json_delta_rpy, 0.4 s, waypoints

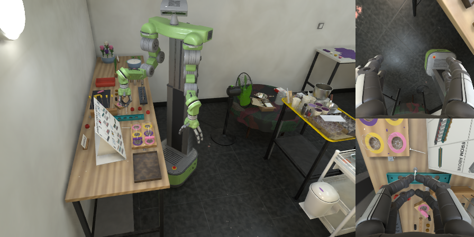R 427 -147 176, 1 -1 -100, 74 -67 1, 0, tips 18 -7 147, 18 8 146, -18 7 146, -18 -7 146. L 396 429 143, 0 0 -100, 0 -100 0, 126, tips 18 74 147, 18 -74 147, -18 -74 147, -18 74 147. Base. Camera 1407 1015 1122, -67 -46 -58, -59 81 4

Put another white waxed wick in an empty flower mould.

{"right": {"position": {"x": -50.3, "y": 148.2, "z": -37.7}, "rotation": {"roll": 0.3, "pitch": 0.5, "yaw": 10.0}, "thumb": {"thumb_x": 0.0, "thumb_y": 2.3, "thumb_z": 0.1}, "index": {"index_x": 0.0, "index_y": -2.5, "index_z": -1.1}, "middle": {"middle_x": 0.0, "middle_y": -0.8, "middle_z": -0.4}, "ring": {"ring_x": 0.0, "ring_y": 0.8, "ring_z": -0.4}}, "left": {"position": {"x": 0.3, "y": 0.3, "z": -0.2}}, "base": {"forward": 0.1, "left": 0.2, "turn_left": 0.0}}
